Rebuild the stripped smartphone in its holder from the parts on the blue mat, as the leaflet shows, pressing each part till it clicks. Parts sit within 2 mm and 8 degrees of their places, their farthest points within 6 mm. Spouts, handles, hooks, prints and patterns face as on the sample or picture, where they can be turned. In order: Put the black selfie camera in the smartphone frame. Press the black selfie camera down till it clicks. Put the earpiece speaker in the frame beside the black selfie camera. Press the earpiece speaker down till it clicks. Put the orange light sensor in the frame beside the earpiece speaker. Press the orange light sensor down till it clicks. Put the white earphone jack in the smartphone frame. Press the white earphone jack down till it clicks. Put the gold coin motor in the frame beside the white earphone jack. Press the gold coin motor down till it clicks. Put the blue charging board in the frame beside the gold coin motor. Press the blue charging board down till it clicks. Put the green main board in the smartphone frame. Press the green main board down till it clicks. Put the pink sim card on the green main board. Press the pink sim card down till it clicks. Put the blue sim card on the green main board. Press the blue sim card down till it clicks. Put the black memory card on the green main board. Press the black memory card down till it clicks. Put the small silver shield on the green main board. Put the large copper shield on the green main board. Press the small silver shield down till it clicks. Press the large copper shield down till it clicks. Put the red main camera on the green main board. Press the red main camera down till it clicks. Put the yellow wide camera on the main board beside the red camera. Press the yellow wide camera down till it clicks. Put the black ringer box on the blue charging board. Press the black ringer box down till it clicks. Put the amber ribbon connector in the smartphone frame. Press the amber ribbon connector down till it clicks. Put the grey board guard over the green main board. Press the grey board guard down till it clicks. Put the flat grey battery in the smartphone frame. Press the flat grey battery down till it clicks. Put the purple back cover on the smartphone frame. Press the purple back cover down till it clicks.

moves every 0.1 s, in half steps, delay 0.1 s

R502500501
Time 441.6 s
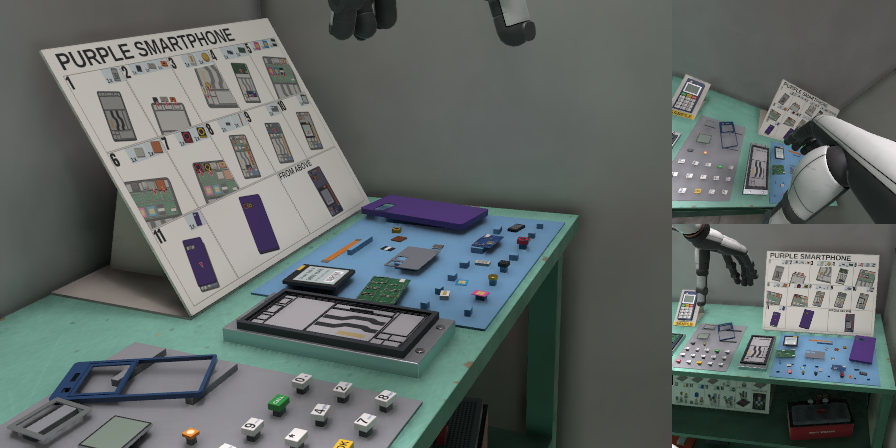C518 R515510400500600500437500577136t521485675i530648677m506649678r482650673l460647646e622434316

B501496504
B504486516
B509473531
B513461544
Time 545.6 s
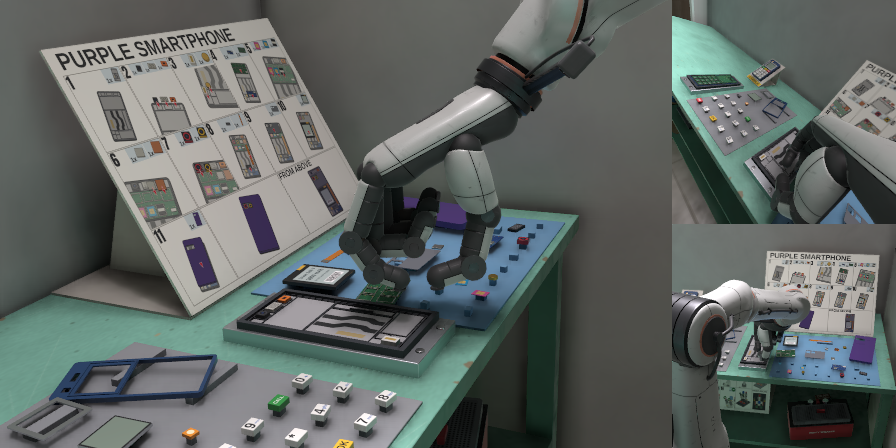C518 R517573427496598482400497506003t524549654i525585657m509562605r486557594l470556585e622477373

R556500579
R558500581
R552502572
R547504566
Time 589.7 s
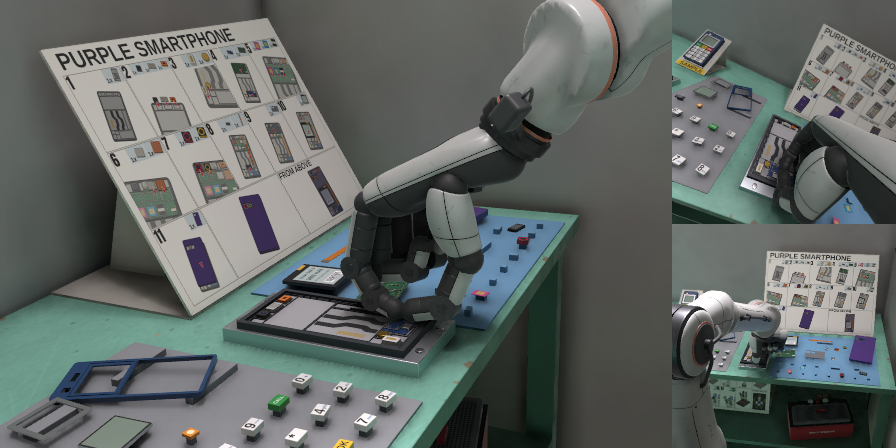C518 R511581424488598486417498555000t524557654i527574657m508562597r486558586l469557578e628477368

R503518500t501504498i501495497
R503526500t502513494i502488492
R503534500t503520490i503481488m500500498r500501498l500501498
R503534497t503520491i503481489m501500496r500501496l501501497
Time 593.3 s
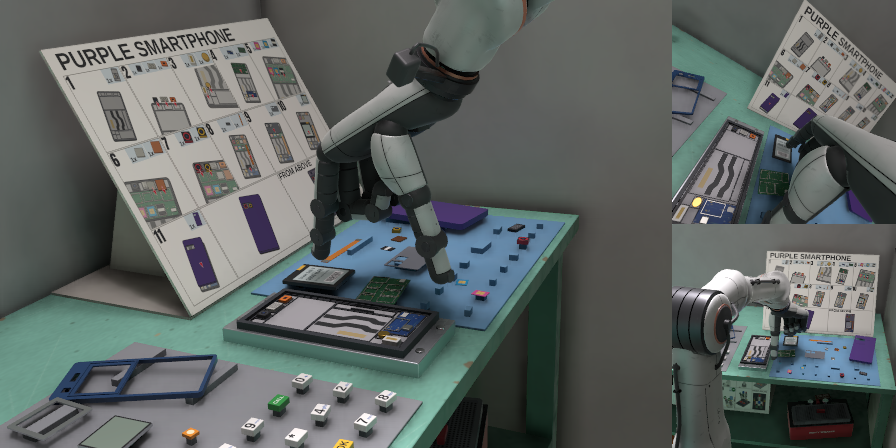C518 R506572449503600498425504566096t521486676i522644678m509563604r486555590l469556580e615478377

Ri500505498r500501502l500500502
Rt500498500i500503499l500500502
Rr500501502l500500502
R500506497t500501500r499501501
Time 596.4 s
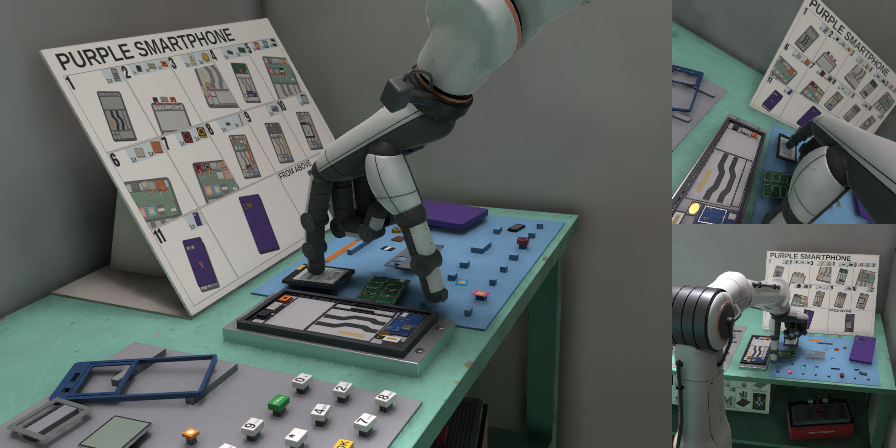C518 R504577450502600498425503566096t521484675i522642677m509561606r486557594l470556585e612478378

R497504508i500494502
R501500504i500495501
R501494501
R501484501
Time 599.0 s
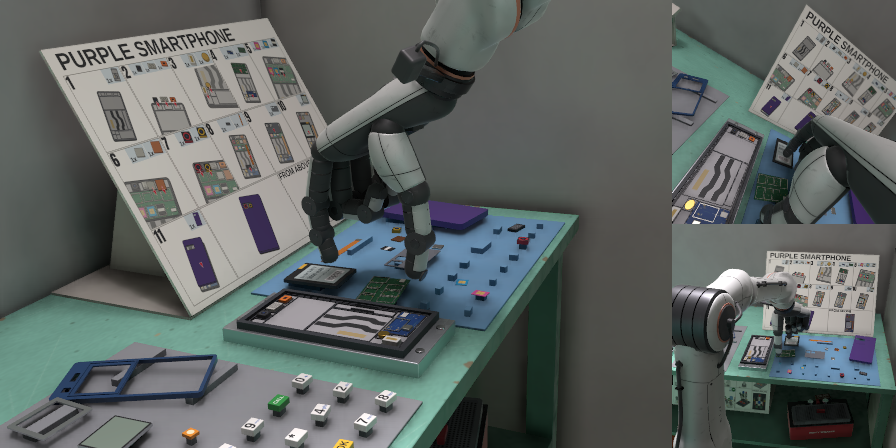C518 R505572450501600496421503561058t522510677i522618678m509561606r486557594l470556585e614478378

R507500496497494503500t500509497i501488480
R506500497497494503500t500508492i502490484
R506500497497492503500t500510484i501497491
R507500496499492501500t501507484i501497498
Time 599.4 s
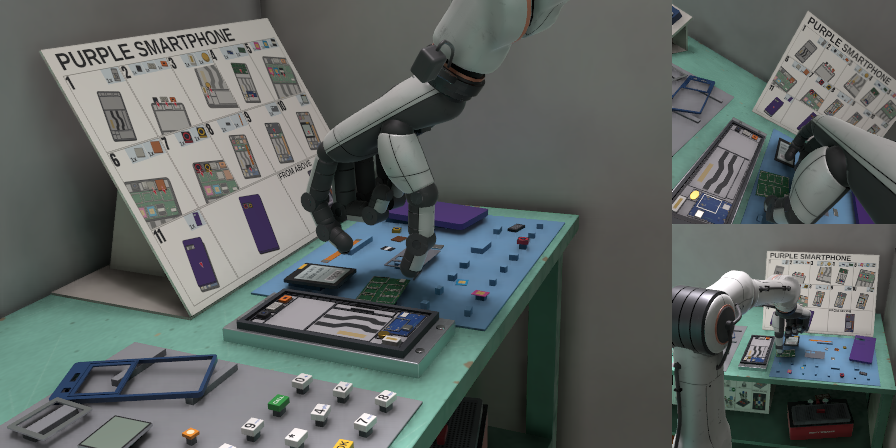C518 R506572450498600495418502557038t522522674i523601658m509561606r486557594l470556585e615478378

R509502497499494501500t500504489i500499500
R506504497498494504500t501504492
R506504497498494504500t501504496
R506504497497494503500t501504497
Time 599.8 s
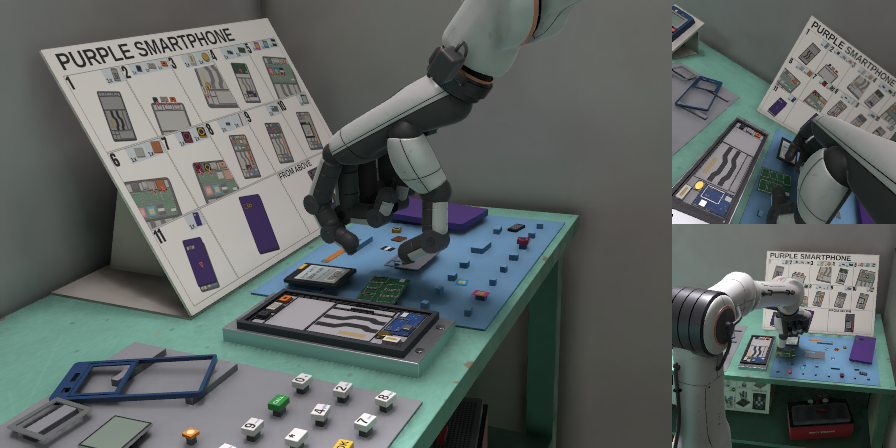C518 R507573449496600494414500552027t523532656i524599656m509561606r486557594l470556585e616478378

R504502499497494503500t499500502i500498499m500500499
R503502500498494504500t500504501i501493498m500500496r500500497l500500497
R503502497498494504500t500501499i500499500m499500500r501500500l501500500
R503506497497494503500t501507497i500497499m500500499r500500499l500500499
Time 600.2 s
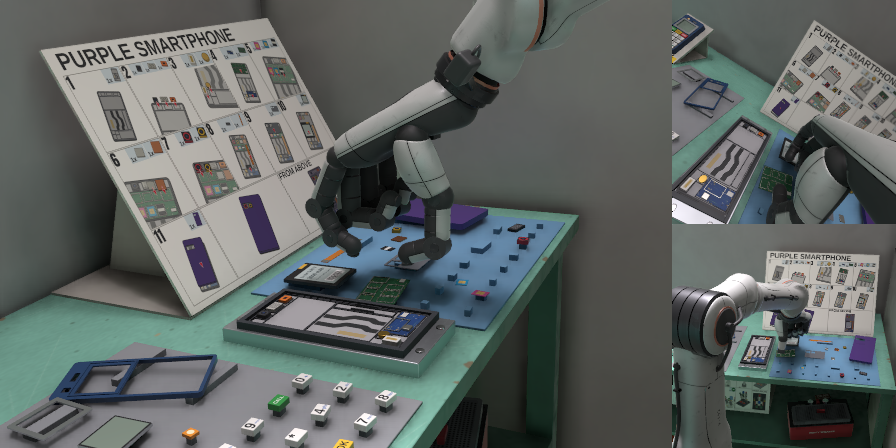C518 R507574449495600492412499548024t523534656i524596655m509562605r486557593l470556584e616478378

R503508500497494503500t500499499i499504501m500500502r500500502l500500502
R503508500498494504500
R503506500500494503500
R503506500499496501500
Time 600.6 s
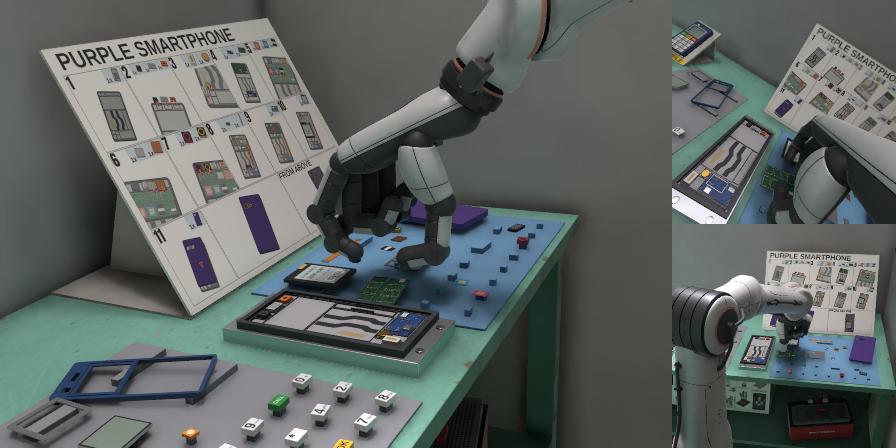C518 R507576448493599491410498544022t523536654i524597656m509561605r486557594l470556584e616478379

R501504499499496501500
R501504499
R501504499
hold
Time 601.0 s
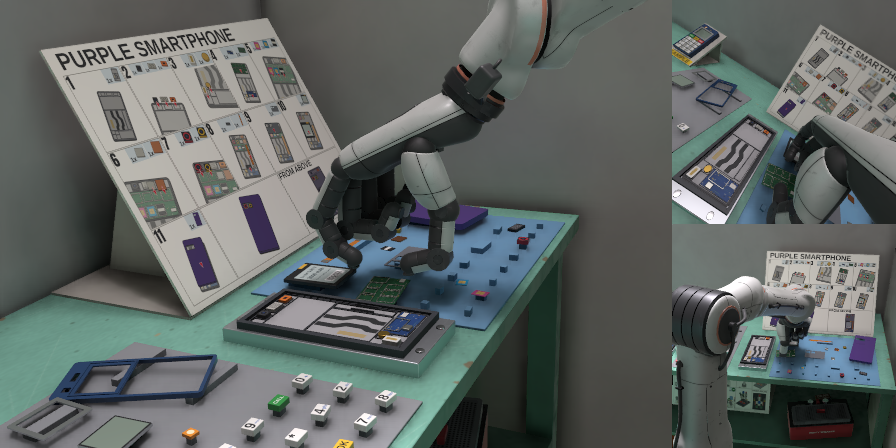C518 R508577448492599490409497541024t523535655i524598656m509561605r486557594l469556585e615478380

hold
hold
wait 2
R501512499
R500524497
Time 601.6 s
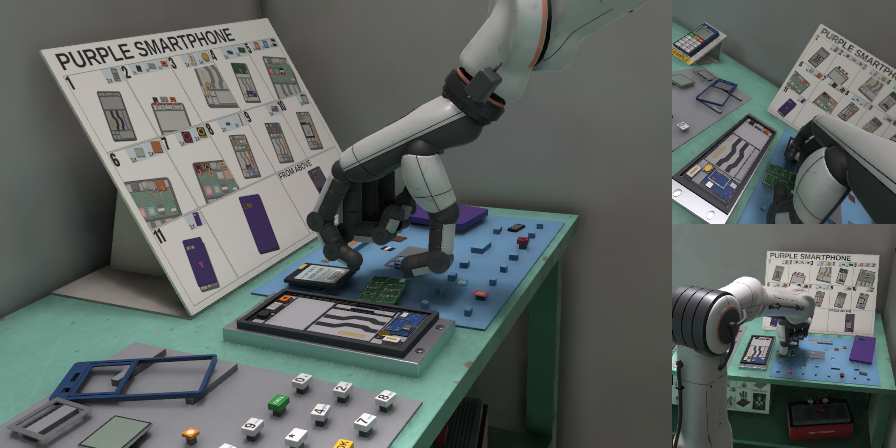C518 R508578448492599490409497541024t523535655i524598656m509561605r486557594l469556585e615478380

R500524497
R501516499
R501508499
R501502501
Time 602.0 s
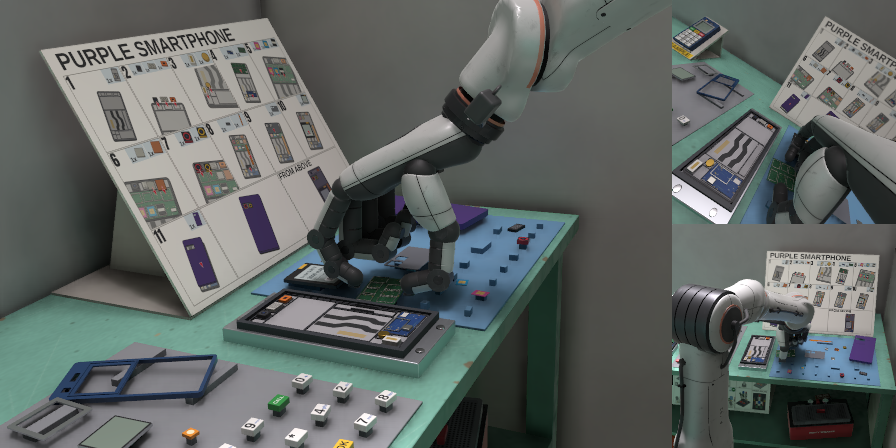C518 R507583448492599490409497541024t523535655i524598656m509561605r486557594l469556585e613479381

R501502501
R501504499
R501502499
hold
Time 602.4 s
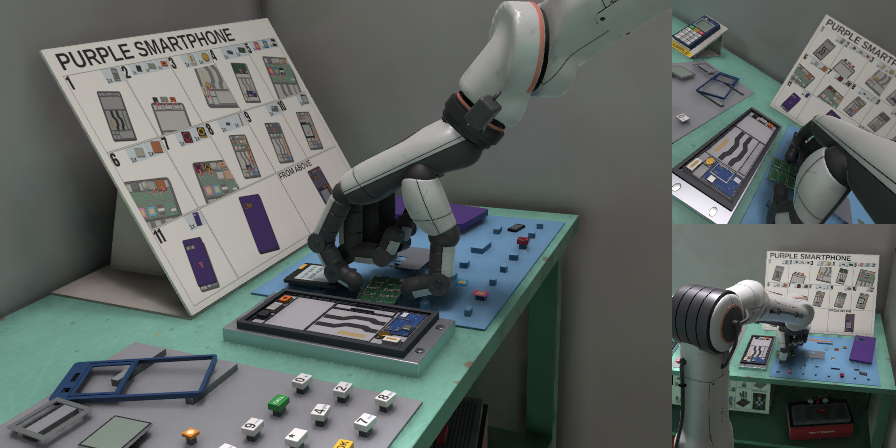C518 R507583448492599490409497541024t523535655i524598656m509561605r486557594l469556585e613479381

hold
Rt501507500i500495500
hold
Rt501506500
Rt500500499i500499499
Rt500501498i501496498m500500497r500500497l501500498
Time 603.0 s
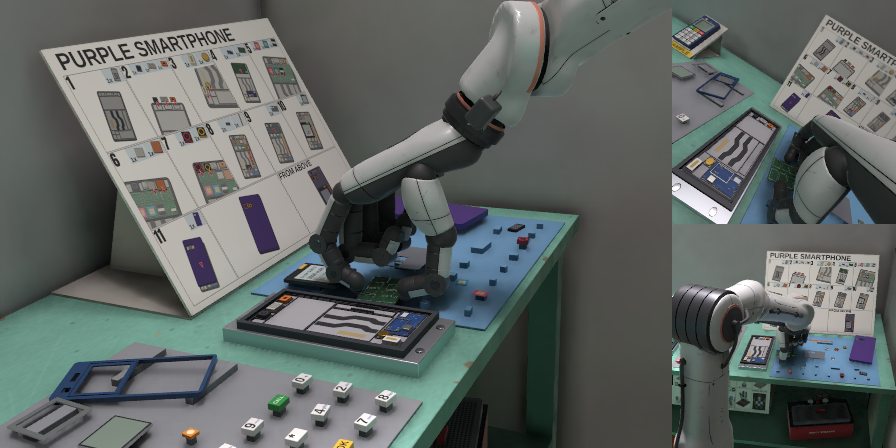C518 R507583448492599490409497541019t524539655i524596657m509561605r486557594l469556585e613479381

Rt500502498m500499495r500500496l501501496
Rt500503499r500500496
Rt500504499m500500495r500500496l501501496
Rm500500495r500500496l501501497
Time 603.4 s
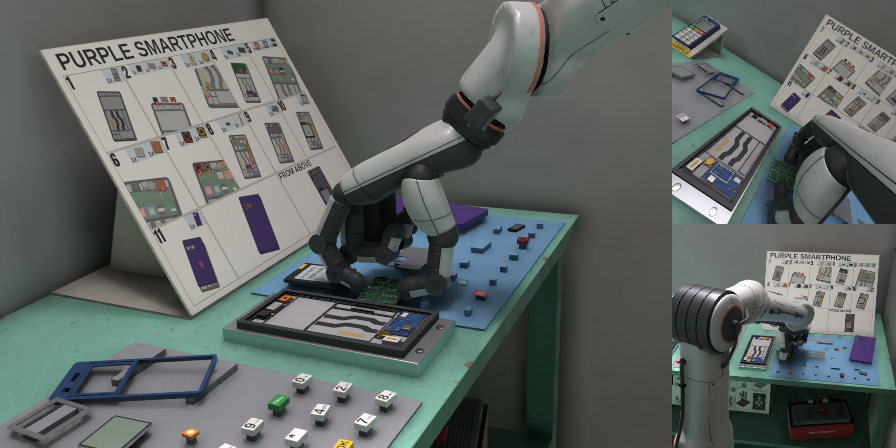C518 R507583448492599490409497541019t524537654i524595656m509561601r486557590l470556581e613479381

Rr500500496l500501497
Rm500500496r500501496l500501497
R500494500
R500488500m500501497r500501497l500501497
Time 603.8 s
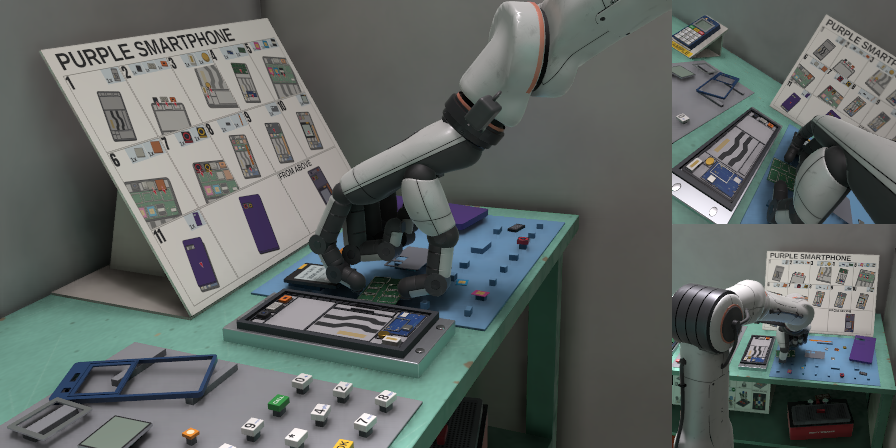C518 R507583448492599490409497541019t524538655i524595656m509561595r486557585l470558577e613479381

R499474499
R493458493500502500500m500502498r499502498
R474452478500506500500
R449460458500510500500
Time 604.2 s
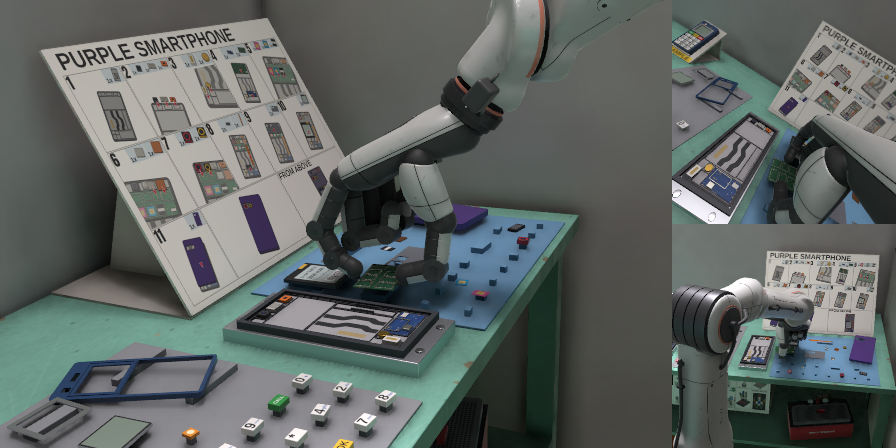C518 R507578447492599490409497542020t524538655i524595656m509562593r486558583l469559575e615478380

R433476448500512500500
R429492443500512500500
R440506452501510501500
R456516462500508503500
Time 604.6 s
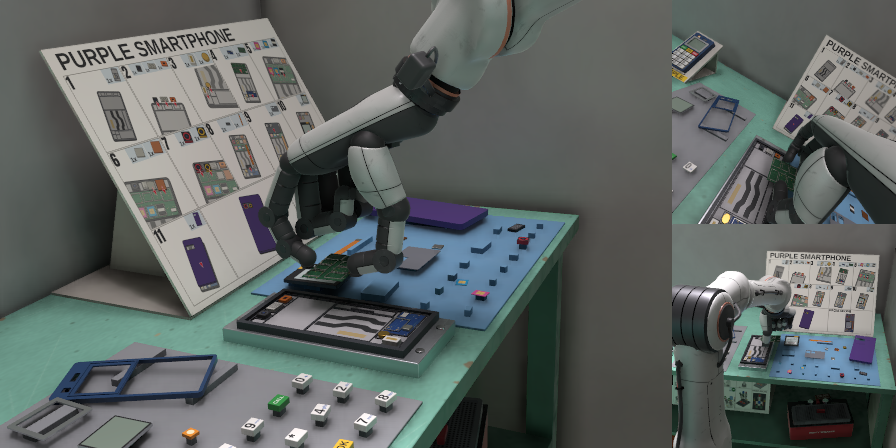C518 R491573436492599491413497550020t524538655i524595656m509563592r486559582l469559575e611479378

R472518477
R486518488499502501500
R499512496
R501504499
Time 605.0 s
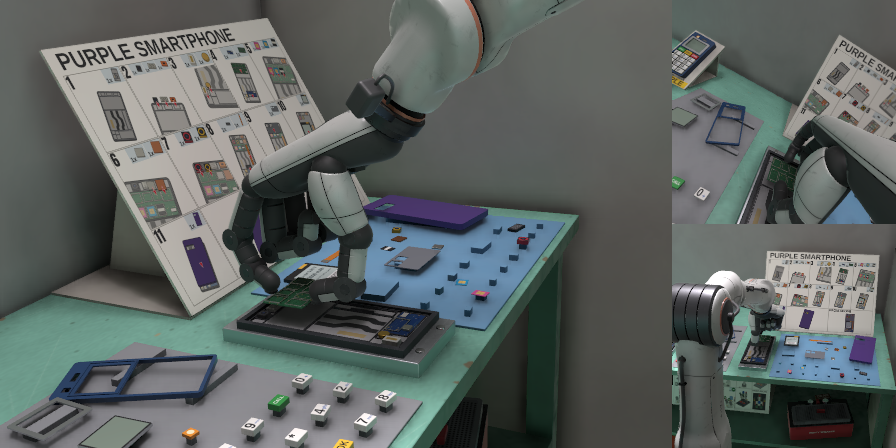C518 R486577431491599491415497552020t524538655i524595656m509563592r486559582l469559575e608479379

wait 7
R503498500
hold
hold
R503504500503502500500
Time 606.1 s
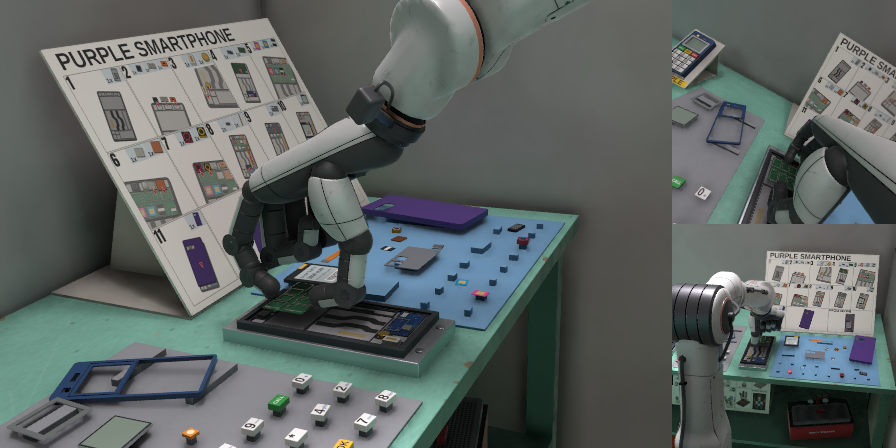C518 R486578431491599491415497553020t524538655i524595656m509563592r486559582l469559575e608479379

R503510500
R501512499503500500500
R503510500
R503506500
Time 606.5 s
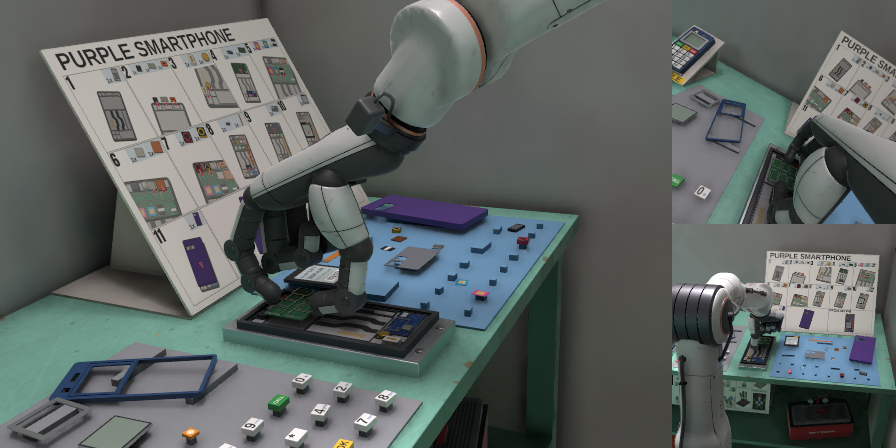C518 R486579431491599492415496553020t524538655i524595656m509563592r486559582l469559575e608479379

hold
hold
Rt500503499i500497499r500501499
Rt500501500i500499500
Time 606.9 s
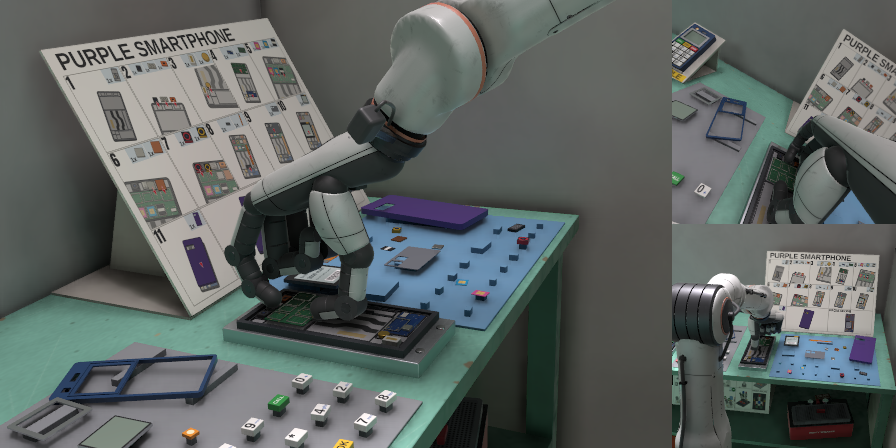C518 R486580431491599492415496553020t524538655i524595656m509563592r486559582l469559575e608479379

Rt500499500i500501500r500499500
Rt500498500i500502500r500499500
Rt500497500i500503500
Rm500499505r500499503l501498503
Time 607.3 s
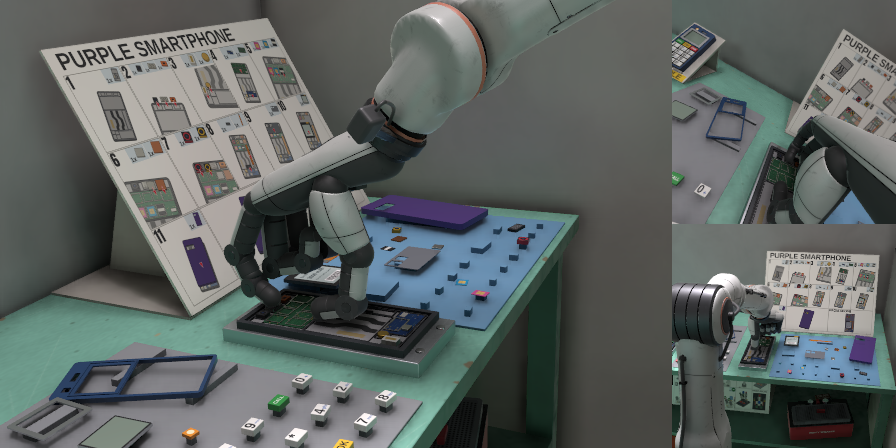C518 R486580431491599493415496553023t524536655i524597656m509563592r486559582l469559574e608479379

Rm500499508r500499506l501497504
Rm500500509r500499505l500499503
Rm500500508l500499502
Rr500500503l500500502
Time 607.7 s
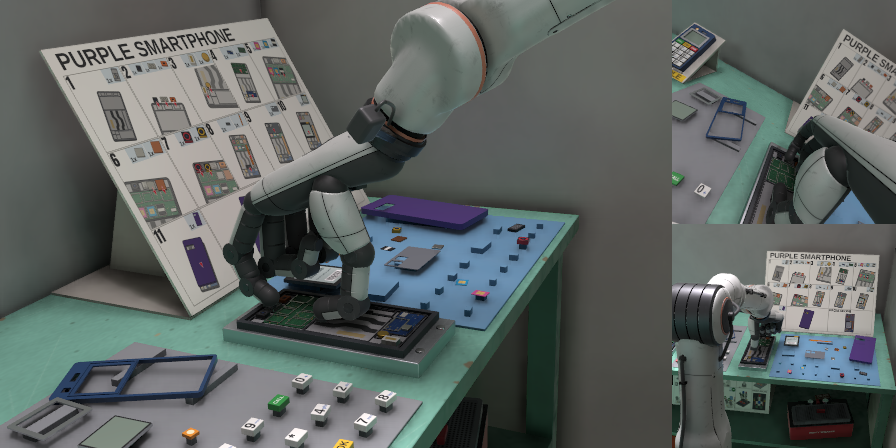C518 R486580431491599493415496553025t524534655i524598656m509562602r486558587l469557578e608479379

Rm500499503
Rm500500502r500500503l501500502
Rr500500503l501500502
Rr500500503l501500502
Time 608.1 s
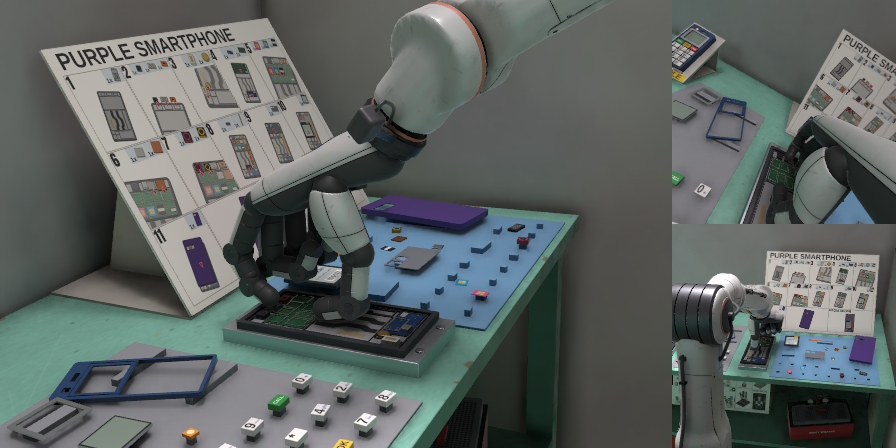C518 R486580431491599493415496553024t524534655i524598656m509562605r486557590l469556581e608479379

R501496499r500500503l500500503
R501494499t500504500i500497500l500499503
R501490501t500506500i500495500
R501490501
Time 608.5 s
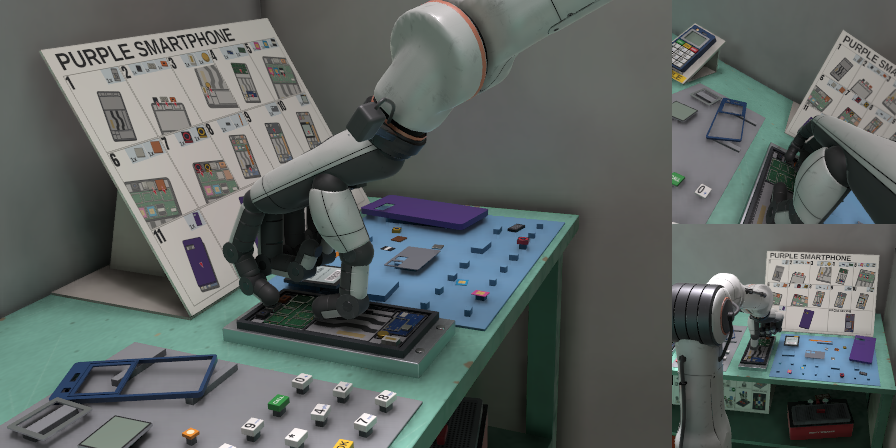C518 R486580431491599493415496553022t524536655i524597656m509562605r486557594l469555584e608479379

R501492501i500495500
R504492502i500495500
R504492504499502501500t500501500
R504494504496502501500t501502500i501495500
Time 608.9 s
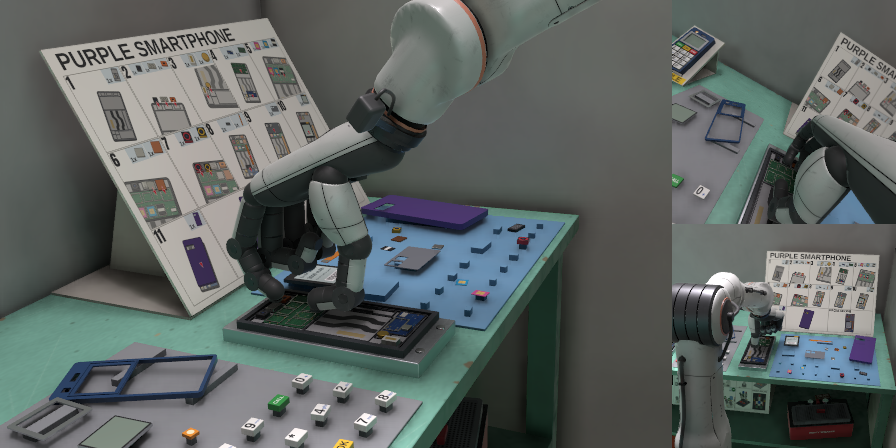C518 R486578432490599492416496554014t524541655i525591656m509562605r486557594l469555585e608479378

R504496504496502501500t501503500i501495500
R506498506494502503500t500504500i500495500
R506498506494502503500t500504500i500495500
R504498507494502503500t500503500i501495500
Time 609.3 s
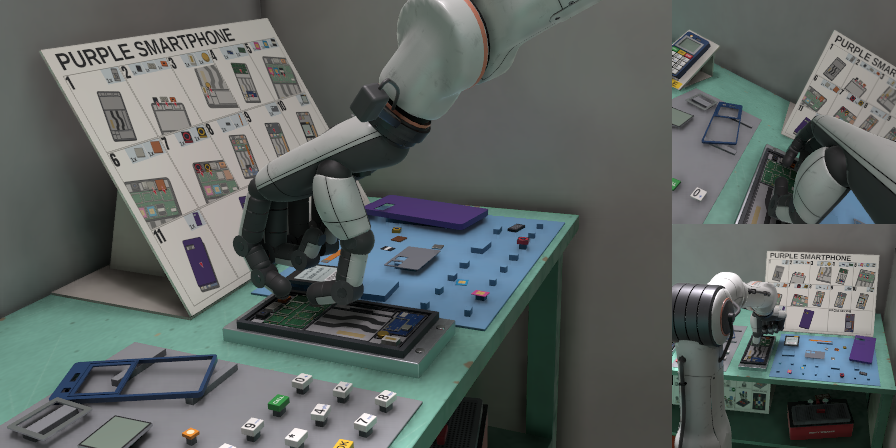C518 R487578433489599488416497555008t524545655i525585657m509562605r486557594l469555585e609479379

R504496507t500503500i501495500
R506498506497500500500t500504500i501495500
Rt500504500i500495500
Rt500504500i500495500
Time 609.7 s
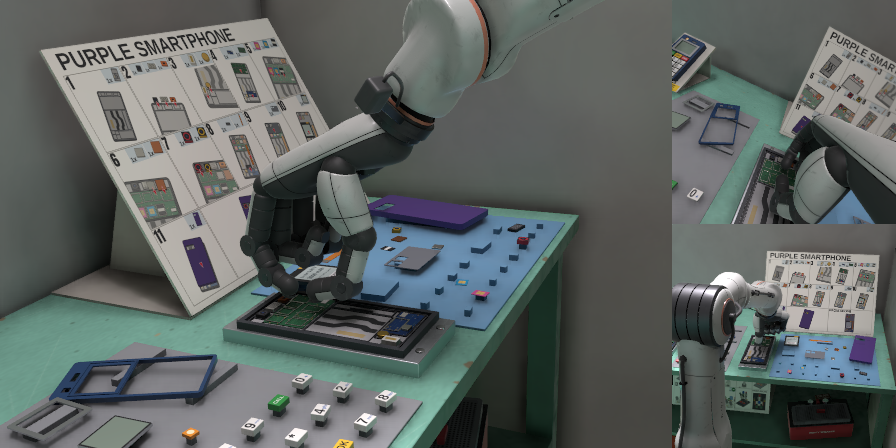C518 R487578434488598486417498555002t524548655i526580657m509562605r486557594l469555585e609479379

Rt500504500i500495500
Rt500504500
Rt500505500
Rt500505500
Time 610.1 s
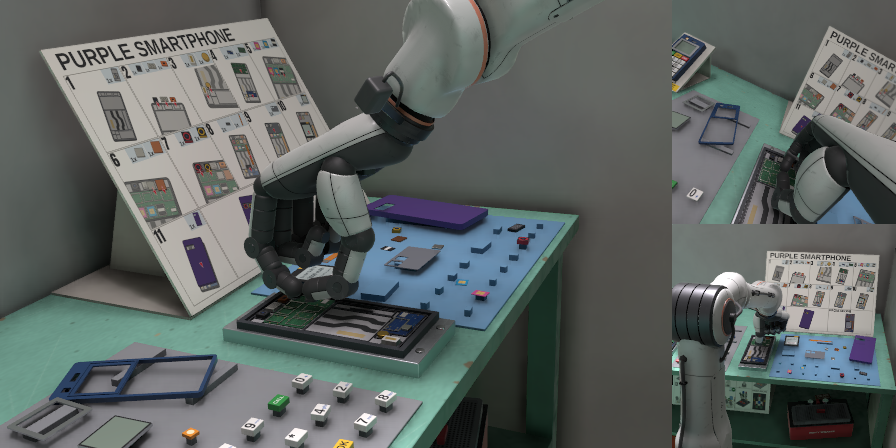C518 R487578434488598486417498555000t524553655i526575657m509562605r486557594l469555585e608479379

Rt500505500
Rt500501499
Rt501505497i502493497m500500499r500500498l501501499
R500504500t500502498i501496498m500499495r500500496l501501496
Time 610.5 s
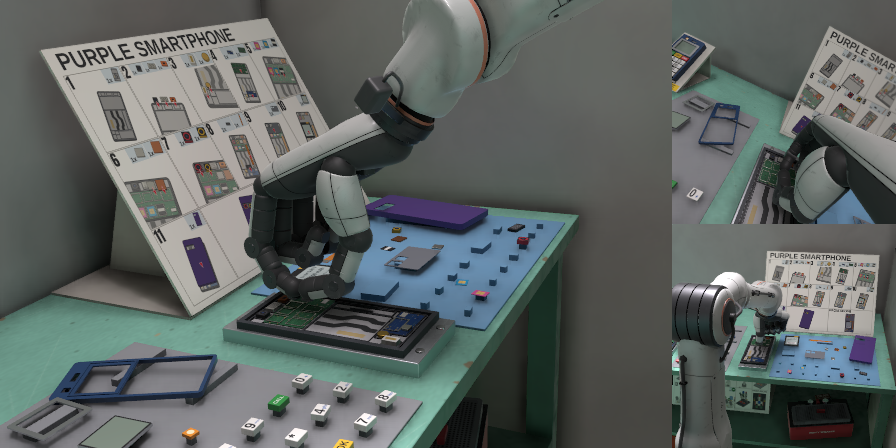C518 R487577434488598486417498555000t524557655i527574657m509562605r486557594l470555584e608479379

R500508500r500500496
R500510500m500500495r500500496l501500496
R500508500m500500496r500500496l500501497
R501510499t500502499i500498499m500501497r499501497
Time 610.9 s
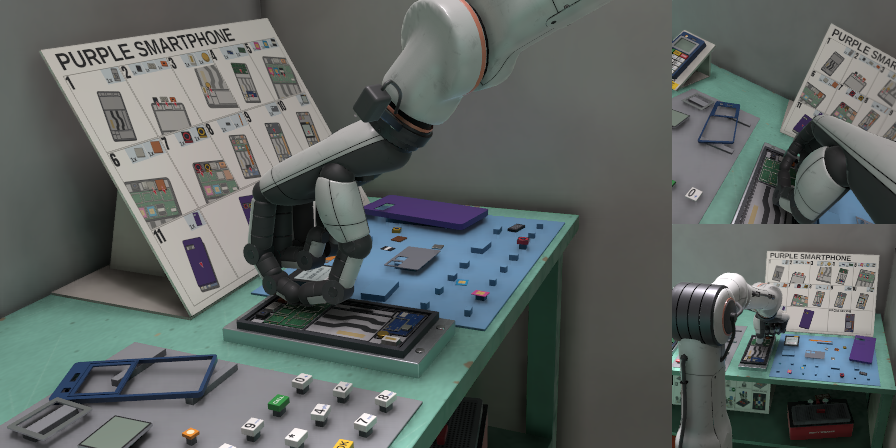C518 R487580434488598486417498555000t524556654i527574657m509562599r486557588l470556579e607480380

R501510499i500499499m500501498r499501498l500501498
R501512499
R503516500t501505498i501496498l501500500
R503524500t502513494i502488493
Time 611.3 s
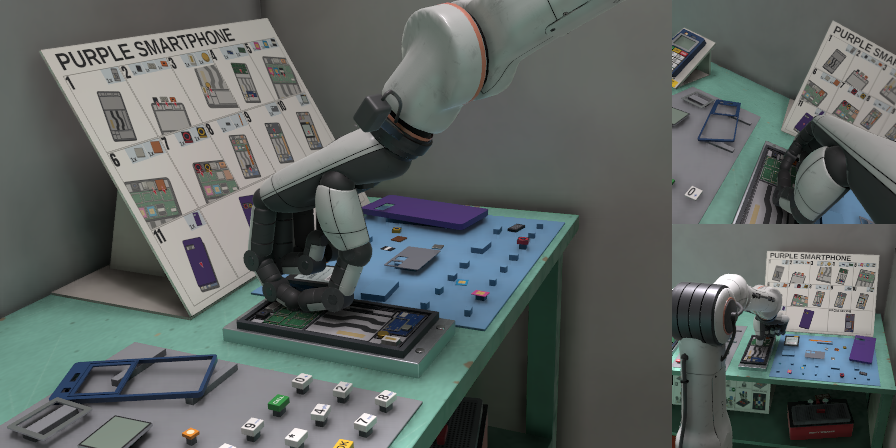C518 R487581434488598486417497555000t524556654i527573656m509563597r486558586l469557578e607480380

R503532500t503521489i504481488m500500497r500501497l500500498
R501534499m500500496r500501496l500501497
Rt502518492i503484492m500500496
Rt502519492i503484492m500501496r500501497l501501497
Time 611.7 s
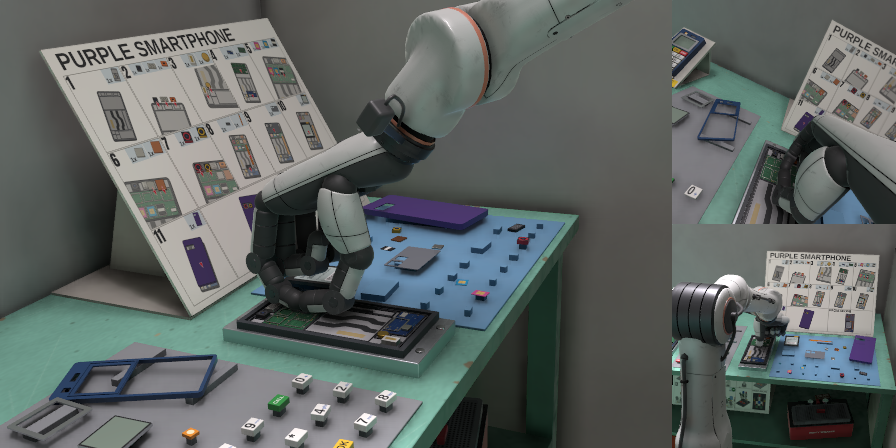C518 R487582434487598486417497555000t525556652i527572654m509563593r486559583l469558575e607480380

Rt502516494i503487494r500502498
R501528499t501515494i502488494m500500499l501500499
R501508499t502516494i503487494m500500501r500501500
R504486499l500500501
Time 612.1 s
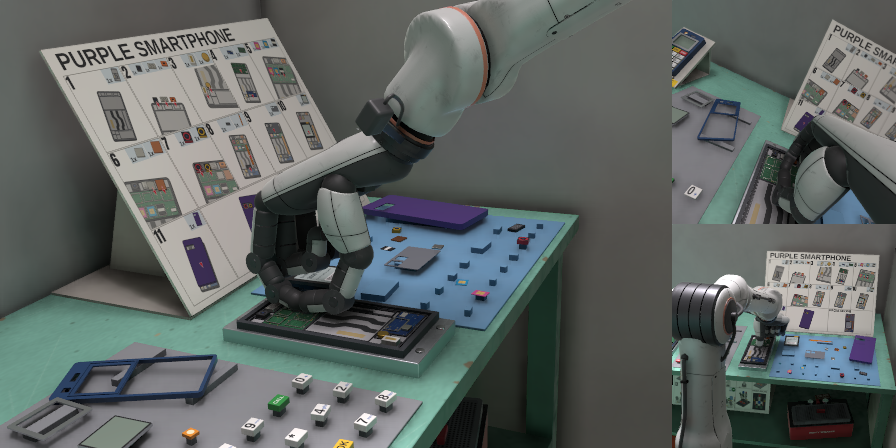C518 R487581434488598486417498555000t525557653i527572655m510563591r486560581l470558574e607480380

R524462505500502500500t501509496i501494496m500500503r500499502l501499502
R548446512t500498499i499506499m500497506r500499502l502496504
R570458519501504501500t500490500i498514500m499499511r500498509l500498505
R583478523500506500500t500489501i498513501r500499506l500499505
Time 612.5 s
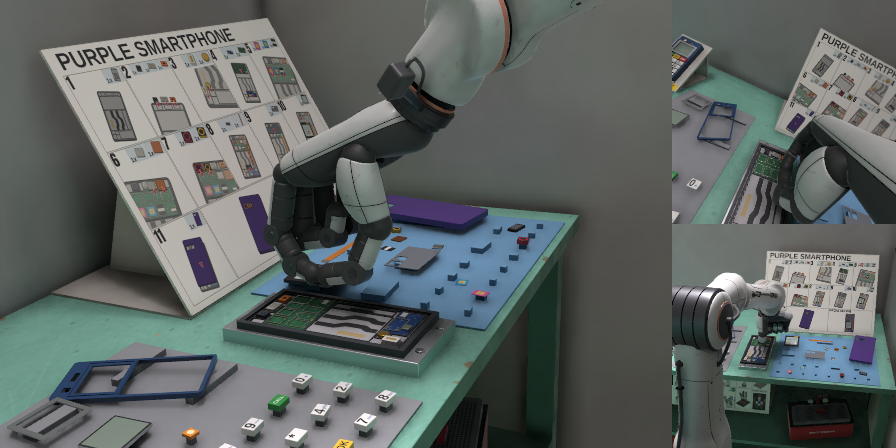C518 R496573436487598487418497557000t525555653i526578655m509561598r486559585l470555577e616478376

R589492526499506499500m499501506l500500504
R591496526499506499500m500500503r500500503
R591498526500506497500m500500502l500500503
R589500526500506497500m500500502r500500503
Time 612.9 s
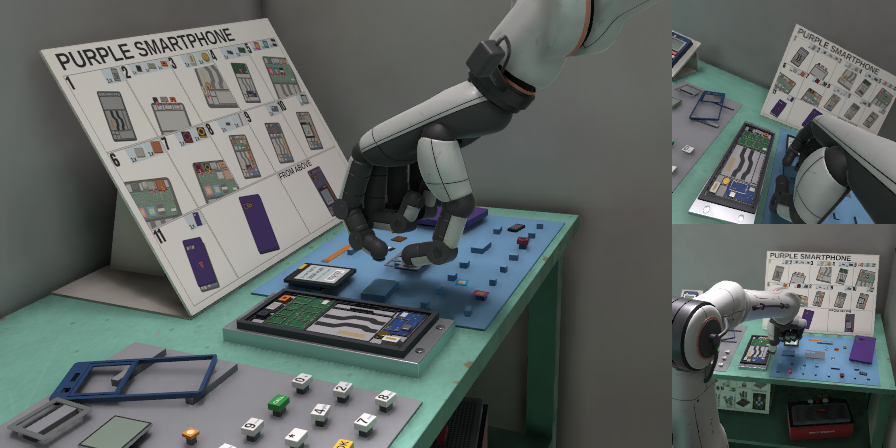C518 R516572442486598487421497561007t524546654i525587656m509562604r486558591l470555582e626477369

R580504523500506497500r500499502l501500503
R572506520500504497500r500499502l501500502
R558510517500502497500
R544512514500502497500
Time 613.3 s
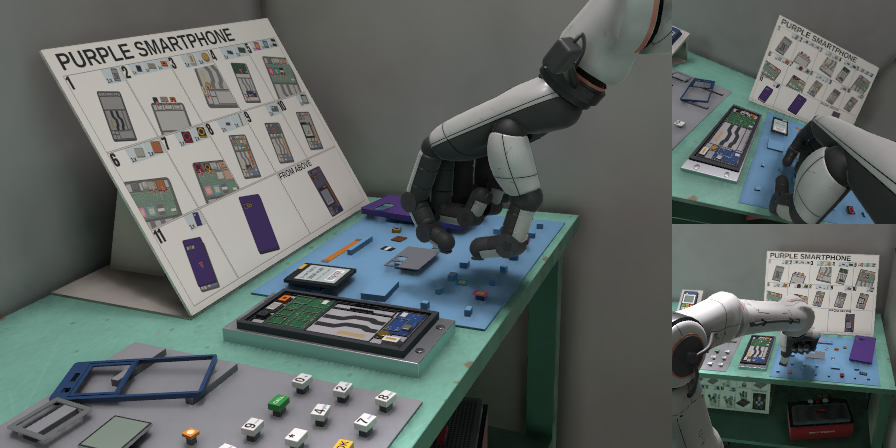C518 R530573446486598488423497564007t524546654i525587656m509562605r486557594l470555585e631477364

R527514508
R513512505
R504508502
hold
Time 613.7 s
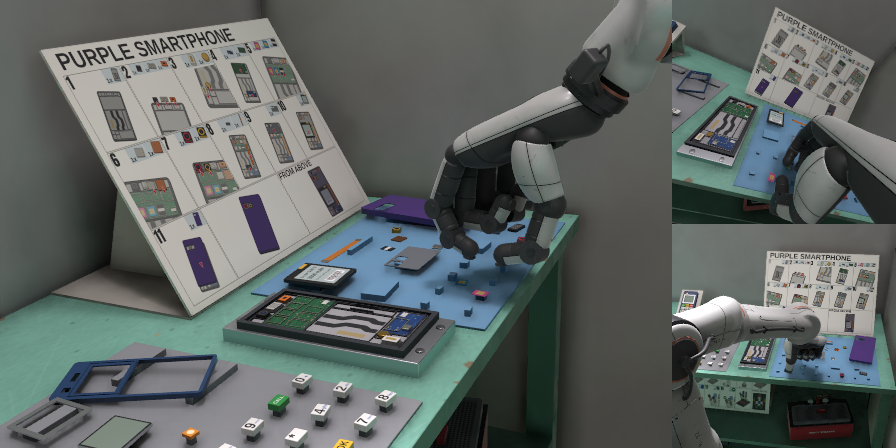C518 R535576447487598488424498564007t524546654i525587656m509562605r486557594l470555585e631477362

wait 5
R500500500
hold
hold
R497508494
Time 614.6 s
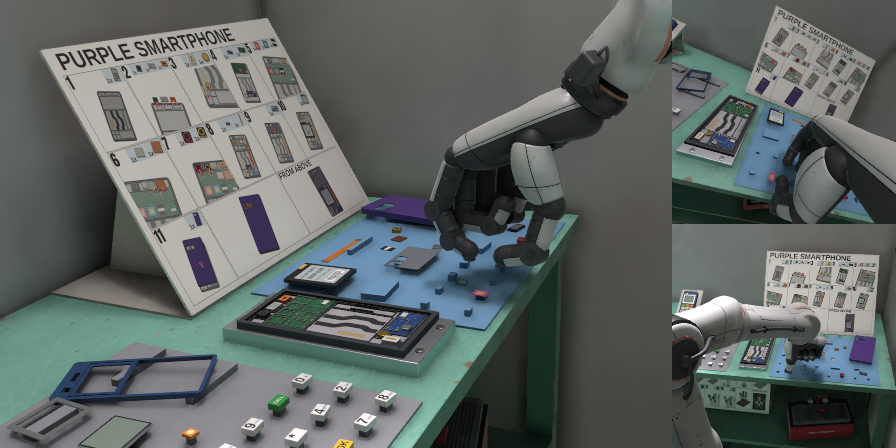C518 R535576447487598488423498564007t524546654i525587656m509562605r486557594l470555585e631477362

R493518490
R493524490
R496526493
R499522496
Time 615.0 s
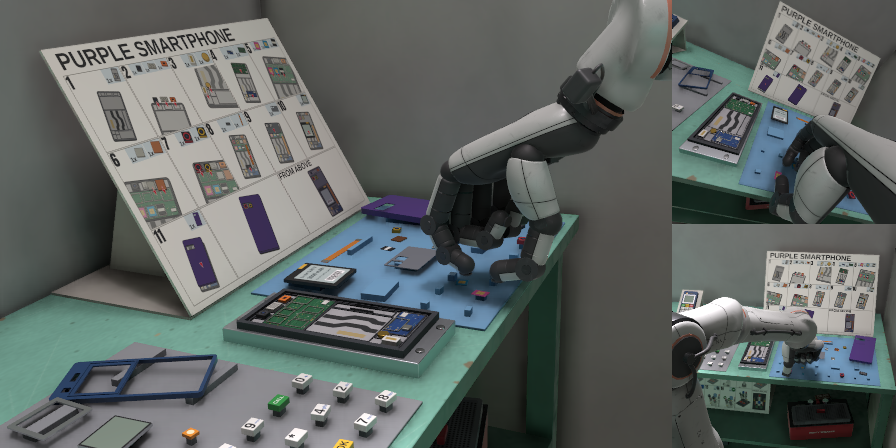C518 R533580446487598488423498564007t524546654i525587656m509562605r486557594l470555585e631477363

R499516499
R500508500
R500506500
hold
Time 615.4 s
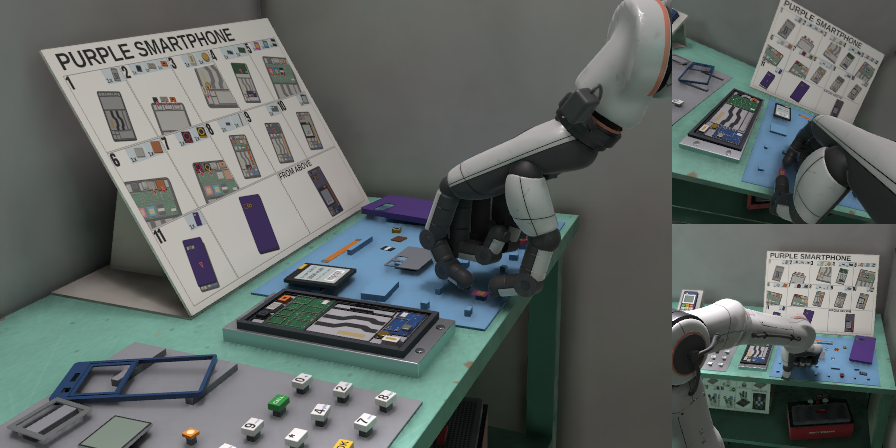C518 R533584445487598488423498564007t524546654i525587656m509562605r486557594l470555585e630477365

hold
hold
Rt500505500i501495500
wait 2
Rt500503500i500495500
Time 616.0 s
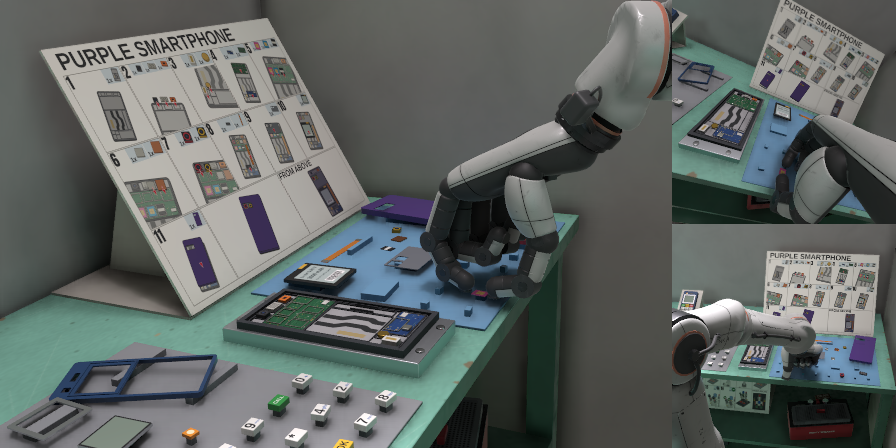C518 R533584445487598488423498564002t525550654i526584657m509562605r486557594l470555585e630477365

Ri500495500
Rt500503500i500495500
Rt500503500i500499500
R501500499t500500499i500499499m500500499r500500499l500500499
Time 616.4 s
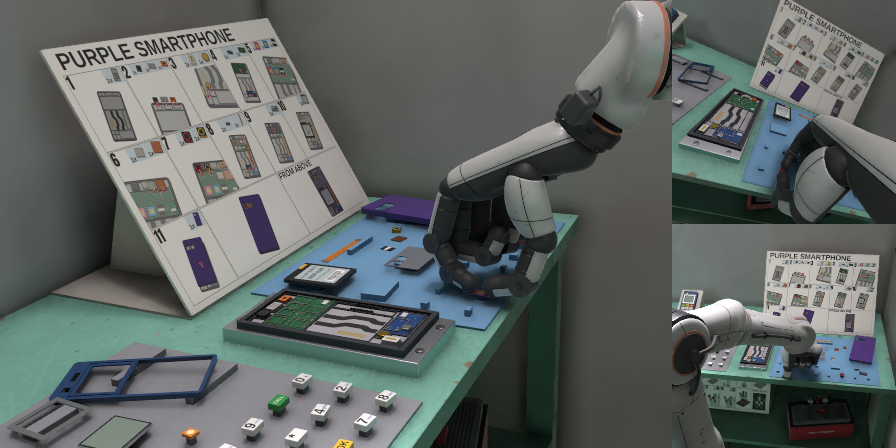C518 R533584445487598488423498564000t525552655i526580657m509562605r486557594l470555585e630477365

Rm500500498r500500498l500500498
Rt500499499m500500497
Rr499500498l500500498
hold
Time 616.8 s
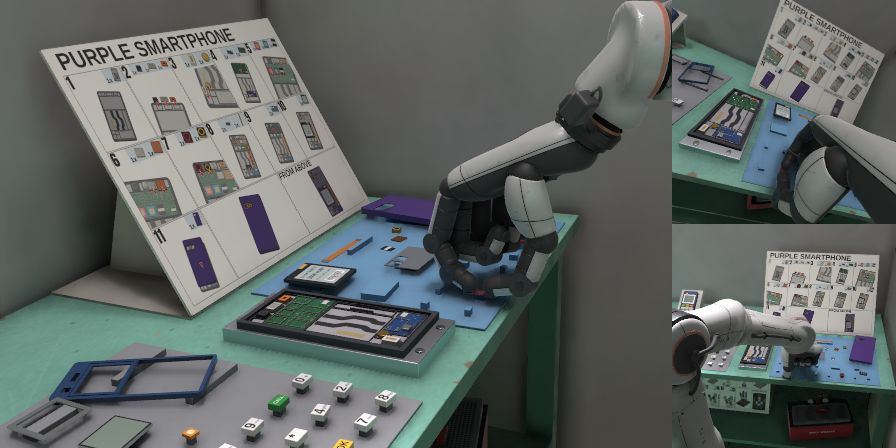C518 R533584445487598488423498564000t524552654i526580657m509562603r486557592l470555583e630477365

Rm500500499
R501496499
R501490499r500501499
R501476504500498500500
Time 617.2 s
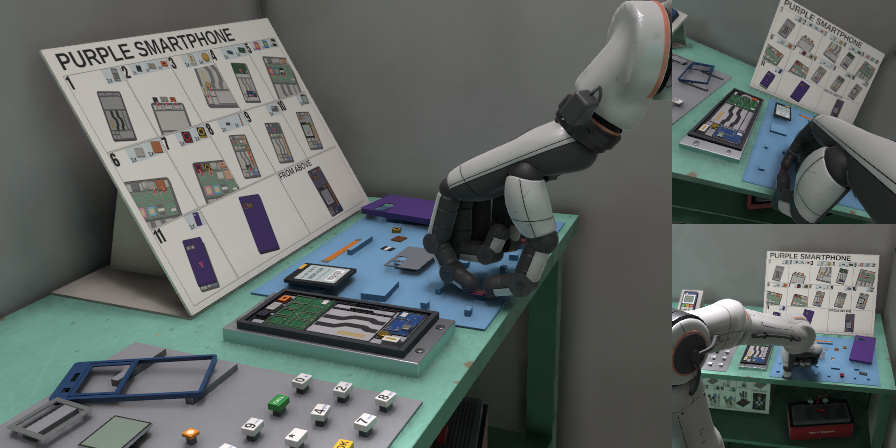C518 R533583445487598488423498564000t524552654i526580657m509562602r486557591l469556582e630477364

R504456513500496500500
R510450537500490500500t500501500
R520458570500484500500
R523478591499482501500i500499500
